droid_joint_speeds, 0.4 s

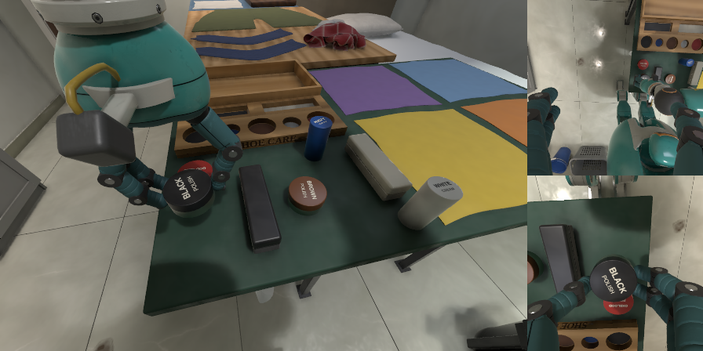R joints 93 26 -88 104 85 -75 7, 341 38 870, 0 1 -100, -1 100 1, 43, tips 0 -33 146, 12 29 147, -12 26 147. L joints 114 63 -60 92 -63 116 -26, 399 182 1255, 0 0 -100, 0 -100 0, 126, tips 0 75 145, 12 -74 147, -12 -74 147. Torso joints 487. Base. Head -12 48. Camera 185 -16 1042, 65 -14 -74, -21 -98 0

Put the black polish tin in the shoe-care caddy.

[0.02, -0.07, 0.03, -0.68, 0.18, 0.00, -0.63, 0.78, 0.000, 0.000, 0.000, 0.000, 0.000, 0.000, 0.000, 0.000, 0.000, 0.00, 0.00, 0.00, 0.01, 0.00, 0.00, 0.01, 0.00, 0.000, 0.000, 0.000, 0.000, 0.000, 0.000, 0.000, 0.000, 0.000, -0.001, 0.000, 0.000, 0.000, 0.00, 0.00]
